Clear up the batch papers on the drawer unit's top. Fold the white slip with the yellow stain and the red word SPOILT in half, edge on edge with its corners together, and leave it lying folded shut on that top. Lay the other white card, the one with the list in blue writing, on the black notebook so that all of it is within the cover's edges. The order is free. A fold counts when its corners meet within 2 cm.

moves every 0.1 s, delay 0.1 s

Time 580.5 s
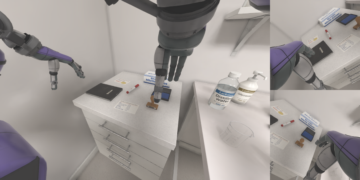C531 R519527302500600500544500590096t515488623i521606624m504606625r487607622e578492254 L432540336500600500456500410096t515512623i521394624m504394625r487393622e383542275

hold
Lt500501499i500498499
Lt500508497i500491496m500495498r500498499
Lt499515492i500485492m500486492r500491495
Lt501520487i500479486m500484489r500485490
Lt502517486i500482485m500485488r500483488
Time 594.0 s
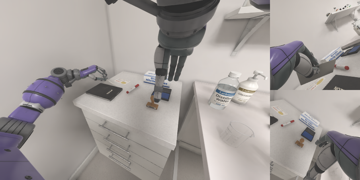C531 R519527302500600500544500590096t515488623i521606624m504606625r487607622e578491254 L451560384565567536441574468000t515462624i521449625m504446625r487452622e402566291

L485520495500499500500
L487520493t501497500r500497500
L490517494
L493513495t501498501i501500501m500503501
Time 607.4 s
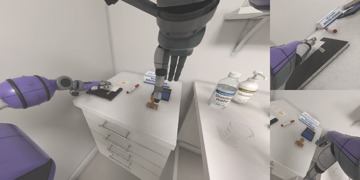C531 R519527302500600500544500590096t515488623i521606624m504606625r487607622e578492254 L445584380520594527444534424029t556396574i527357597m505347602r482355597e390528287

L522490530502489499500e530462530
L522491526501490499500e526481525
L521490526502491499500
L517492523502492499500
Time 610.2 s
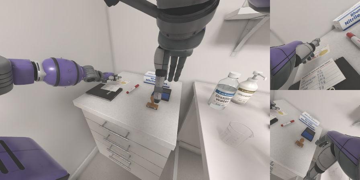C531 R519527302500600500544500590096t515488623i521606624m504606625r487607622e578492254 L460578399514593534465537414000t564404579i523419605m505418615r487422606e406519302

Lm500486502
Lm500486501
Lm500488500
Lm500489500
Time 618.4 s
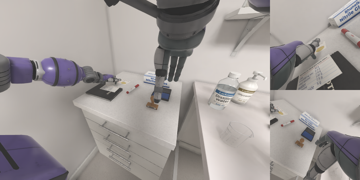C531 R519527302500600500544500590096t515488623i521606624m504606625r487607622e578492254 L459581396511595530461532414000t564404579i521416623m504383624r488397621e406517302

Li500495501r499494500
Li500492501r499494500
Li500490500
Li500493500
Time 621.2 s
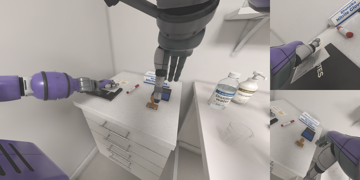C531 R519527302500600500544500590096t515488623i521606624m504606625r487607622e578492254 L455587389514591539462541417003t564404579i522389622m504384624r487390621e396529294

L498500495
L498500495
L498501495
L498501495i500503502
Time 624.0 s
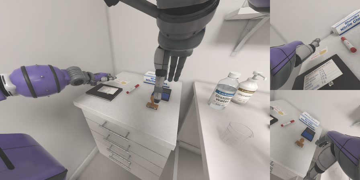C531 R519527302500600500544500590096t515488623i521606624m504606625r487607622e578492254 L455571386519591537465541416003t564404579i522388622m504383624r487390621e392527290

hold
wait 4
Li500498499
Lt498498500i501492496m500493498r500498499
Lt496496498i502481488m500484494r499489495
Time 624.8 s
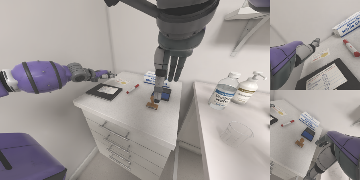C531 R519527302500600500544500590096t515488623i521606624m504606625r487607622e578492254 L456569387519591537465541416004t564404579i522388622m504383624r487390621e392527290

Lt496495496i504474481m500476489r498481490
Lt494495497i504476479m500473482r497476485
Lt494496498m500484488r496476482
Li501493492m500490491
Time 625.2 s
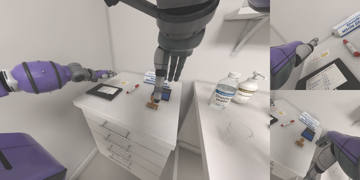C531 R519527302500600500544500590096t515488623i521606624m504606625r487607622e578492254 L456569387519591537465541416025t559399576i526362604m504354609r484367609e392527290

Li500496495m500495495r499492492
Lm500496496
R500501500
R500503500e500506503 L500499501t500499499e500504500
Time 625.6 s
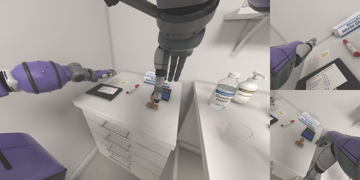C531 R519527302500600500544500590096t515488623i521606624m504606625r487607622e578492254 L456569387519591537465541416028t555397576i526360601m504347602r483355598e392527290

R500506500e501511505 Le499507500
R500510501e501514505 Le499509499
R500513501e501516505 L500499500e499511499
R500514500e501518505 Lt501500500e499514499
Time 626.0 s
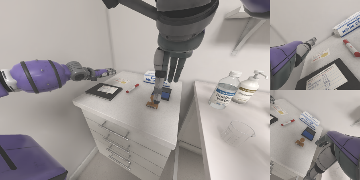C531 R519528302500600500544500590096t515488623i521606624m504606625r487607622e578495256 L455567387519591537465541416028t556396575i526360601m504347602r483355598e392528289

R500516500e501520505 Le499516499
R501518500e501522506 Lt501500500e499518500
R500519500e501522506 L500499500t499500500e499518500
R500521500e501523506 Le500518501
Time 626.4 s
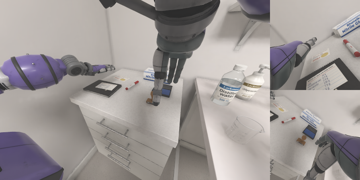C531 R518528300500600500544500590096t515488623i521606624m504606625r487607622e578497257 L454559385519591537465541416028t557397575i526360601m504347602r483355598e391528288

R500521500e501524507 Lt499500500e500520501
R500521500e501524507 Le500520502
R500521501499500500500e501523506 Le501519502
R501522503498500501500e502523506 Le501519503
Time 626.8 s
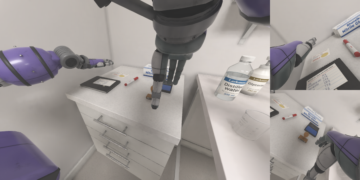C531 R517528298500600500544500590096t515488623i521606624m504606625r487607622e577498257 L453550383519591537465541416028t555396575i526360601m504347602r483355598e390527286

R502523504e503523506 L500500500e501518503
R503520504499500501500e503520505 L500501500e501514503
R502518504e502518505 Le501512503
R501514503499500500500e501514504 Le501509502
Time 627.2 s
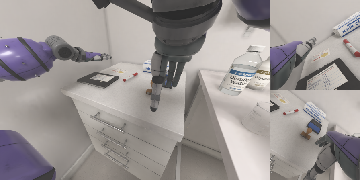C531 R517529297498600498544503590096t515488623i521606624m504606625r487607622e578499258 L452542380519591537465541416028t555396575i526360601m504347602r483355598e389526285

R501511502499500500500e501510503 L500501500
R501506501
hold
hold
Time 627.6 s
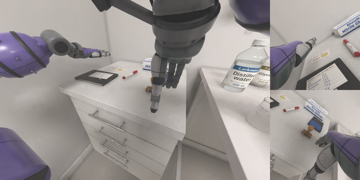C531 R517530297498600497544503590096t515488623i521606624m504606625r487607622e578499258 L452539380519591537465541416028t555396575i526360601m504347602r483355598e389524285

hold
L505502503499496501500
L510504506497492501500
L515506508495488501500e514485515
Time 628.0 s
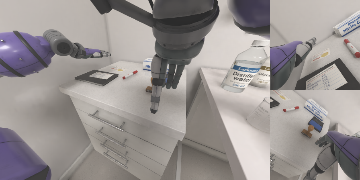C531 R517530297498600497544503590096t515488623i521606624m504606625r487607622e578499258 L454540381516592536469539413028t555396575i526360601m504347602r483355598e391522287

L518507509494485501500
L519507510495484501500
L519506511495484501500i501497496
L519506511495483501500
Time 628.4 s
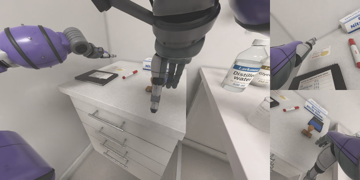C531 R517530297499600497544503590096t515488623i521606624m504606625r487607622e578498258 L461542385507595530490531405028t555396575i526359601m504347602r483355598e401512295

L520507510495483501500
L519507510495484501500
L519507511495485501500
L519509511495485501500
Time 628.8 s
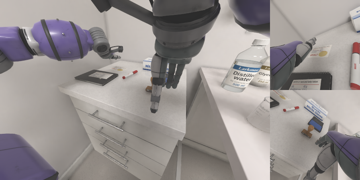C531 R517530297499600497544503590096t515488623i521606624m504606625r487607622e577498258 L470545389499597523514523404028t555396575i527359601m504347602r483355598e416504304

L519512510496487501500
L520518510497490501500
L518522510498492501500
L515519509499494501500
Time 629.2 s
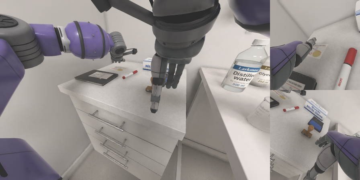C531 R517530297498600497544503590096t515488623i521606624m504606625r487607622e577498258 L477553393495598517530518406028t555396575i527359601m504347602r483355598e432503310

L511515507499497500500
L506508503
hold
hold
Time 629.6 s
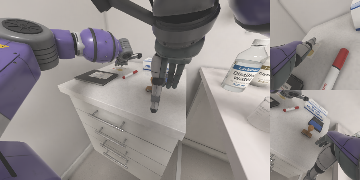C531 R517530297498600497544503590096t515488623i521606624m504606625r487607622e578498258 L481557395494599516533517407028t555396575i527359601m504347602r483355598e437505312

hold
hold
L500502500
L500505500501499499500
L499506500501499498500
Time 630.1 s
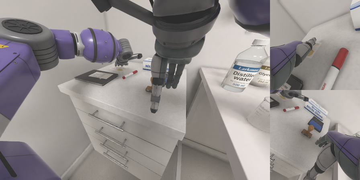C531 R517530297498600497544503590096t515488623i521606624m504606625r487607622e577498258 L481558395495598517533518407028t555396575i527359601m504347602r483355598e436505312

L499506500501500498500
L500506500
L500506500500500499500
L500505501
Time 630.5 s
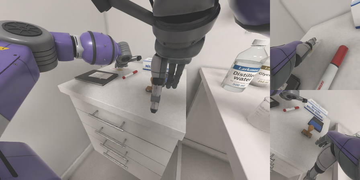C531 R517530297498600497544503590096t515488623i521606624m504606625r487607622e577498258 L481560395497598518534518407028t555396575i527359600m504347602r483355598e435506312

L500505501
L500504500
L500504500
L500505500e498505501
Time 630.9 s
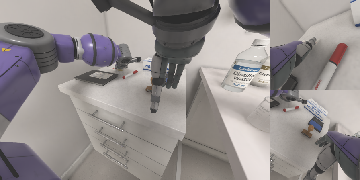C531 R517530297498600497544503590096t515488623i521606624m504606625r487607622e577499258 L481562395497598518534518407029t555396575i527359600m504346601r483355598e435507313

L500500500i500497496
Li500499497
hold
Li500499499
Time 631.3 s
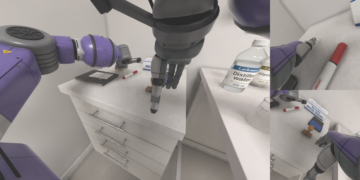C531 R517530297498600497544503590096t515488623i521606624m504606625r487607622e578499258 L481562396497598518534518407029t555396575i526359600m504346601r483355598e435508313

Li500499498
Li500498497
Li500498496
L500502500
L500503500i501497495
L500503500i501497494
Li501498496
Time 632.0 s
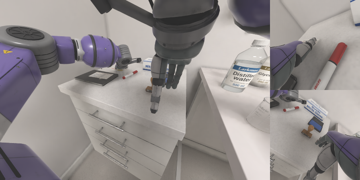C531 R517530297498600497544503590096t515488623i521606624m504606625r487607622e578499258 L481562396497598518534518408029t555396575i526358599m504346601r483355598e435508313

L500502500i500498496
Li500498495m500502503
Li501498494
L500501498500501499500i500498496m500503504
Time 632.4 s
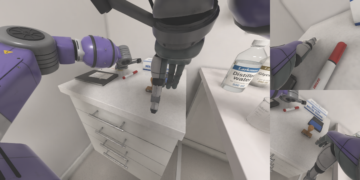C531 R517530297498600497544503590096t515488623i521606624m504606625r487607622e578499258 L481563396497598518534518408031t555396575i527356596m504345600r483355597e435508313

L500501496500502499500i500500501m500502502
L499501494499504500500i500500501
L498501493499506500500i500502503m501502502
L497501493499507500500i500501502m501504504
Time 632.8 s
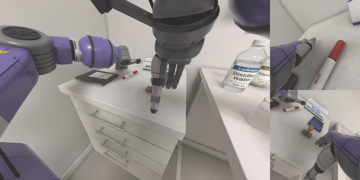C531 R517530297498600497544503590096t515488623i521606624m504606625r487607622e578499258 L480563394498598519529519406031t555396575i527356595m504345600r483355597e431508312

L496501494499507500500m501504505
L496501493499508500500m500505505
L495501493499509500500m500505505
L494501493499510499500m500505506
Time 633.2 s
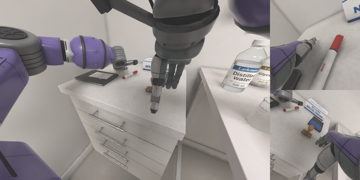C531 R517530297498600497544503590096t515488623i521606624m504606625r487607622e578499258 L479563391499598519518519403030t555396575i527356597m505346600r483355597e424508310

L494501493499510499500
L493501493499511500500
L493501494499512500500m500505506
L492502495498512500500m500505505
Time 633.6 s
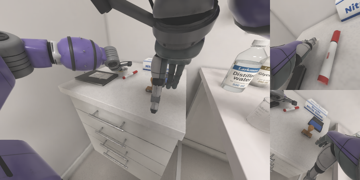C531 R517530297498600497544503590096t515488623i521606624m504606625r487607622e578499258 L476563388502598519502519402030t555396575i527356597m504346602r483355597e416510306

L491502495498513500500m500504504
L490502496499513500500
L489502496499514499500m501505506
L490502497498514500500
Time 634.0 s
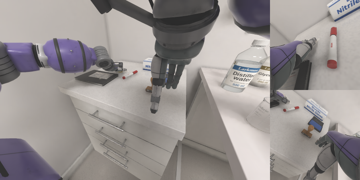C531 R517530297498600497544503590096t515488623i521606624m504606625r487607622e578499258 L472563386506598518483519403030t555396575i527356597m504346601r483355597e408513302

L490502498498515500500
L489502498498515500500m501505505
L488502499498516500500m501506506
L489502501499516500500m501505505
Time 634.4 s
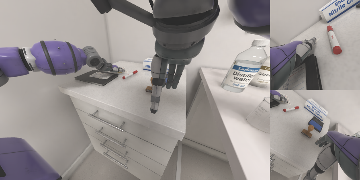C531 R517530297498600497544503590096t515488623i521606624m504606625r487607622e578499258 L468563385510598516462518409030t555396575i527356597m504346601r483355597e403516299

L488502502499516500500m501506506
L488502503498517501500
L488502504498518501500m501506506
L489503505498518501500
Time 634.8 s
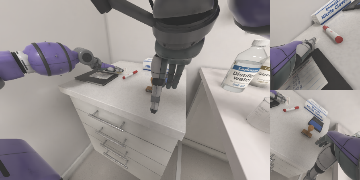C531 R517530297498600497544503590096t515488623i521606624m504606625r487607622e578499258 L463562386513598513441518422030t555396575i527356597m504347602r483355597e402519299

L490503505499518501500
L493499504499514501500m502507507
L497492502
L501484502m502505505
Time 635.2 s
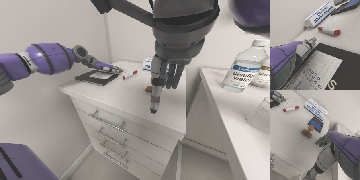C531 R517530297498600497544503590096t515488623i521606624m504606625r487607622e578499258 L460562387516598510425519436028t555396575i527356597m505349604r483355597e405520301

L503476503499497502500
L507476507499492504500m499495496
L511482511499488505500m498494495
L514487513500485507500m498495495
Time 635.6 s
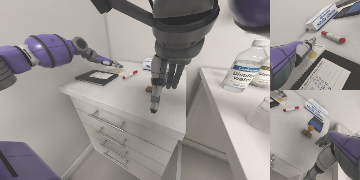C531 R517530297498600497544503590096t515488623i521606624m504606625r487607622e578499258 L462553389511599510430514430028t555396575i527356597m505350605r483355597e409514303

L515490515501484508500
L516491516501483508500
L516491516500483507500
L516491516500483508500
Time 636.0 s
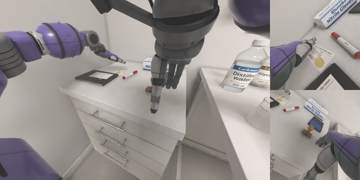C531 R517530297498600497544503590096t515488623i521606624m504606625r487607622e578499258 L468548396497599510448508415030t555396575i527356597m504347602r483355597e421505307

L516491516501483508500
L515492516501483508500
L515493516500483508500
L513494513500487506500e541505510
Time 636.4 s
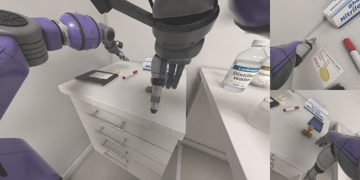C531 R517530297499600497544503590096t515488623i521606624m504606625r487607622e578499258 L474544403484598508471503404030t555396575i527356597m504347602r483355597e441501311

L508496507501493504500e521509507
L504499504501497502500e509510505
L508498502501499502500e508516508
L509498502501499502500e508524510
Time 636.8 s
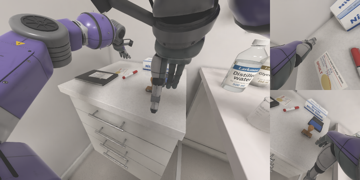C531 R517530297499600497544503590096t515488623i521606624m504606625r487607622e578499258 L477542406478597507481502402030t555396575i527356597m504347602r483355597e448506314

L500500503500496501500e507526509
Re500499500 L493501502e505517505
L496501501
L500500500500500501500
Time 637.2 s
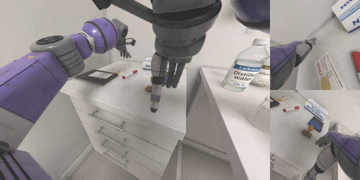C531 R517530297498600497544503590096t515488623i521606624m504606625r487607622e577498258 L477542406477597506485502401030t555396575i527356597m504347602r483355597e449513316

hold
hold
hold
L500500500t511507504i498505505m500507507r500502502
Lt523532520i494516515m499545524r501525518
